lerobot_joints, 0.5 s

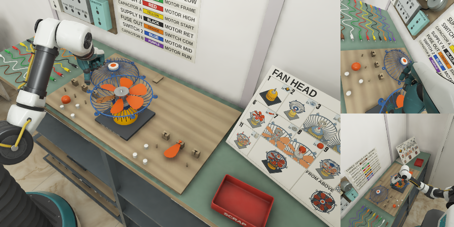R joints 21 23 112 42 -100 -17, 479 -271 176, -6 -2 -100, 82 57 -6, 38, tips 15 9 118, 15 80 111, 6 44 74, -9 40 66, -21 39 60. Torso joints 450. Base. Camera 18 -861 731, 60 35 -72, 52 -85 1
{"j1.pos": 21.1, "j2.pos": 23.2, "j3.pos": 112.3, "j4.pos": 42.4, "j5.pos": -99.8, "j6.pos": -17.0, "grip.pos": 40, "thumb_x.pos": 15.1, "thumb_y.pos": 8.9, "thumb_z.pos": 117.5, "index_x.pos": 15.1, "index_y.pos": 80.2, "index_z.pos": 110.8, "middle_x.pos": 5.9, "middle_y.pos": 43.9, "middle_z.pos": 74.1, "ring_x.pos": -9.4, "ring_y.pos": 40.3, "ring_z.pos": 65.5, "little_x.pos": -21.1, "little_y.pos": 38.7, "little_z.pos": 59.7, "t1.pos": 449.7, "forward.pos": 0.0, "left.pos": 0.0, "turn_left.pos": 0.0}

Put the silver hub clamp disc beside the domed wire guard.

{"j1.pos": 17.9, "j2.pos": 36.4, "j3.pos": 107.7, "j4.pos": 42.9, "j5.pos": -85.8, "j6.pos": -2.6, "grip.pos": 32, "thumb_x.pos": 15.1, "thumb_y.pos": 13.5, "thumb_z.pos": 109.5, "index_x.pos": 15.2, "index_y.pos": 81.0, "index_z.pos": 110.4, "middle_x.pos": 5.9, "middle_y.pos": 42.9, "middle_z.pos": 74.1, "ring_x.pos": -10.4, "ring_y.pos": 40.3, "ring_z.pos": 66.5, "little_x.pos": -21.1, "little_y.pos": 39.7, "little_z.pos": 59.7, "t1.pos": 449.7, "forward.pos": 0.0, "left.pos": 0.1, "turn_left.pos": 0.0}
